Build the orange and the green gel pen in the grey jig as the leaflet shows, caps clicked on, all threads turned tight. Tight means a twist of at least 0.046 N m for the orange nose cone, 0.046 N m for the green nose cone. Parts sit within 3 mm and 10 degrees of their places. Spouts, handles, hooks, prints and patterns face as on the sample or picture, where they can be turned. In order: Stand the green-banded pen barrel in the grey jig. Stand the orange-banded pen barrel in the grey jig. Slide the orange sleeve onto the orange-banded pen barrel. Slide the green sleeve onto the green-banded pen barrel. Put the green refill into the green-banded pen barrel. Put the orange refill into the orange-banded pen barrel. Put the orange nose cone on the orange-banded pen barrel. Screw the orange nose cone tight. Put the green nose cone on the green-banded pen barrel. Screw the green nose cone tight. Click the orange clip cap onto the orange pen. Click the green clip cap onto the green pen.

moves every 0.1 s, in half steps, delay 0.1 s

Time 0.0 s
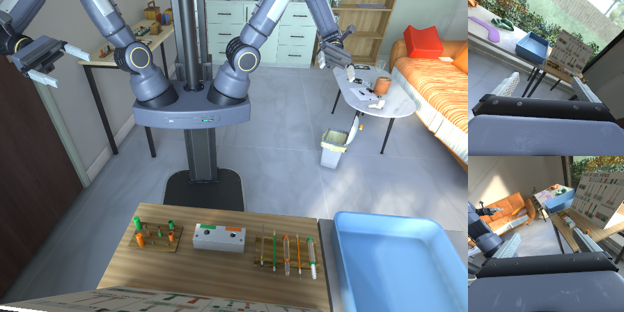C538 R395565424592526470464522409110e373506497 L587589477487523404408461503110e551513516

hold
R500494502 L500494500
R500480502e500482500 L500480500e498482500
R500464500e500464500 L500464502e500464500
R498460500e498458498 L500460502e504458501
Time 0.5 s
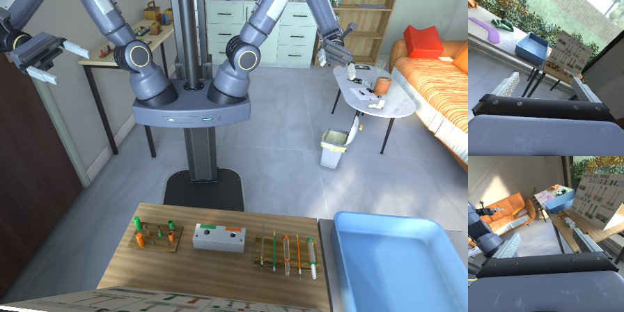C538 R395562424592526470464522409110e373505498 L587586477487523404408461503110e550511516

R498468502e498464498 L498466502e504464501
R500482502e498478498 L498482500e502480500
L500494500
hold
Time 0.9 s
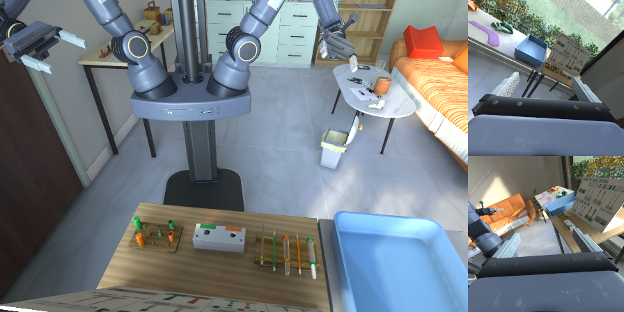C538 R395557424592526469464522409110e373497497 L587580477487523404408461503110e551504516

hold
hold
hold
B502503498
B507512494
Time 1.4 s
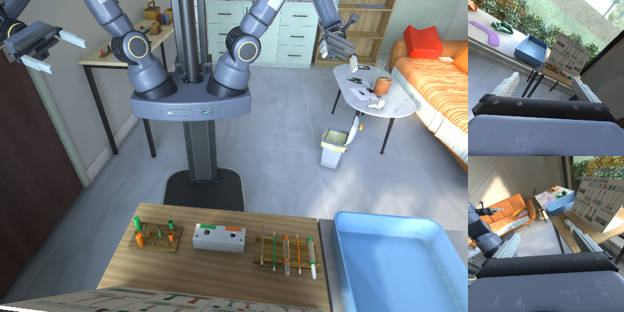C538 R395557424592526470464522409110e373497497 L587580477487523404408461503110e551504516

B514524488
B520535482
B525543479
B529549475
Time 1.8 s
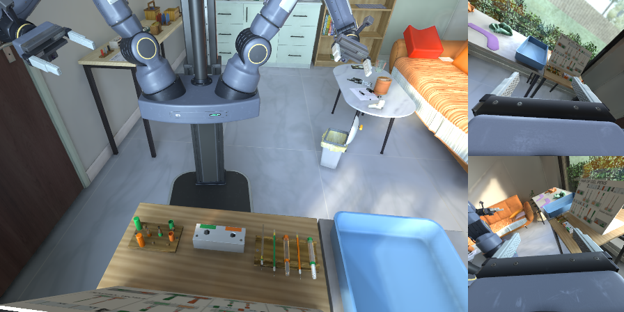C538 R403556421590526466460522411110e382497495 L597580466483523404408461507110e561504508

B531552473
B531552473
B528548476
B525543478
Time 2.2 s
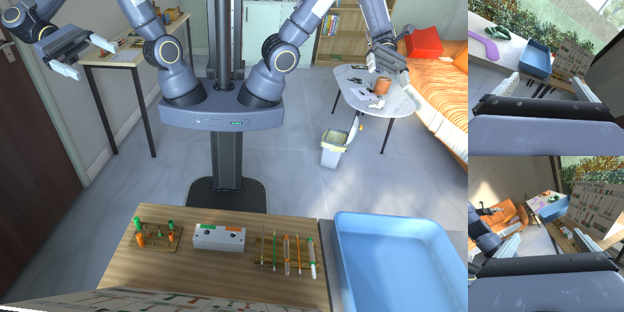C538 R417556413588526459454522414110e403497489 L614580445476523406409461513110e582504488

B520534482
B515525487
B507513494
hold
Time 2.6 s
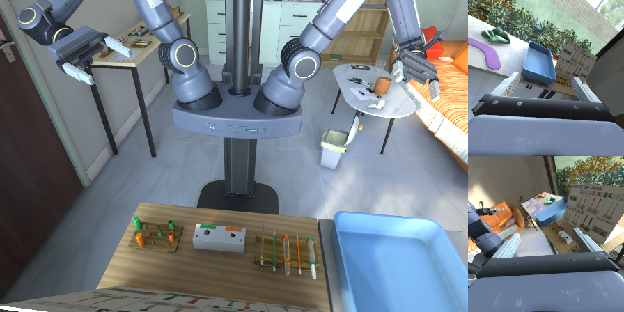C538 R428557406585526454449522417110e418497483 L626580426470523407410460519110e596504472

hold
hold
hold
hold
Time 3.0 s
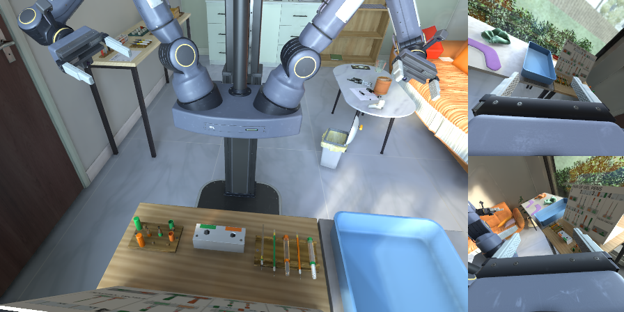C538 R427557407585526454449522417110e418497483 L625580427470523407410461519110e597504471

hold
L498498502
hold
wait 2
R506508498502502504460 L496504494502500496460
